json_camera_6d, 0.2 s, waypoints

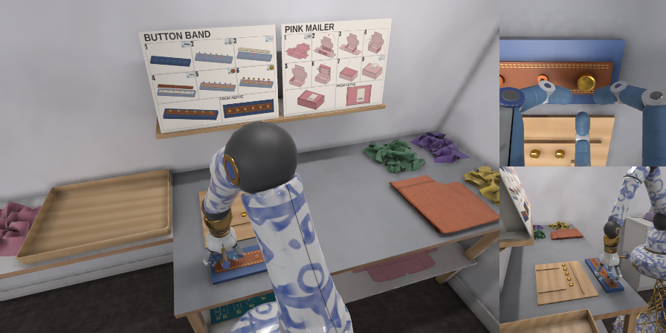R -83 289 767, 0 75 66, -96 -18 21, 28, tips 0 -22 133, 19 11 133, -19 11 132. Base. Head -15 41. Camera 769, 0 -75 -66
{"arm": {"position": [-0.083, 0.289, 0.767], "rotation": [-0.271, 0.635, -0.723, -0.962, -0.176, 0.207], "gripper": 0.028, "thumb": [0.000, -0.022, 0.133], "index": [0.019, 0.011, 0.133], "middle": [-0.019, 0.011, 0.132]}, "base": [0.000, 0.000, 0.000], "head": [-0.258, 0.722]}

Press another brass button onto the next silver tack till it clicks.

{"arm": {"position": [-0.081, 0.221, 0.842], "rotation": [-0.268, 0.632, -0.727, -0.963, -0.170, 0.207], "gripper": 0.028, "thumb": [0.000, -0.022, 0.133], "index": [0.019, 0.011, 0.133], "middle": [-0.018, 0.011, 0.132]}, "base": [0.000, 0.000, 0.001], "head": [-0.258, 0.722]}
